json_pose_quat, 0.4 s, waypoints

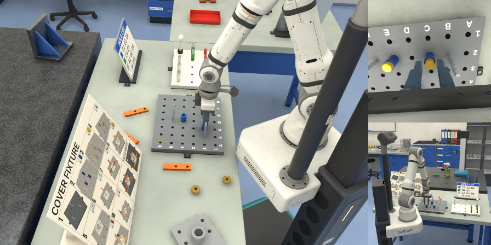R 288 261 921, 0 0 -100, -88 47 0, 26. Base. Camera -497 772 1816, 63 -34 -70, -44 -90 4
{"arm": {"position": [0.288, 0.261, 0.921], "rotation": [0.002, -0.517, 0.856, 0.000], "gripper": 0.026}, "base": [0.000, 0.000, 0.000]}

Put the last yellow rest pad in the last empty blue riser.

{"arm": {"position": [0.343, 0.232, 0.968], "rotation": [0.002, -0.520, 0.854, 0.000]}, "base": [0.001, 0.000, 0.000]}
